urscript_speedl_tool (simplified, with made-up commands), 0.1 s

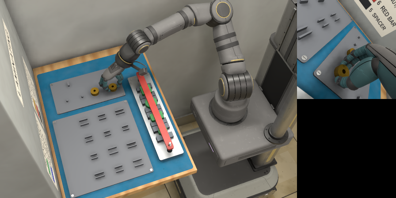R -131 1143 813, 0 100 1, -94 0 -33, 23, tips 13 21 104, 20 57 106, 6 58 105. Base. Camera 1980, 0 83 55, 100 0 0

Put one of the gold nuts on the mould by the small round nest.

speedl(in_tool([0.000, 0.000, 0.000, 0.00, 0.00, 0.00]), a=5)
rq_move(228)
set_thumb([0.000, 0.000, 0.000])
set_index([0.000, 0.000, 0.000])
set_middle([0.000, 0.000, 0.000])
set_base([0.000, 0.000, 0.00])
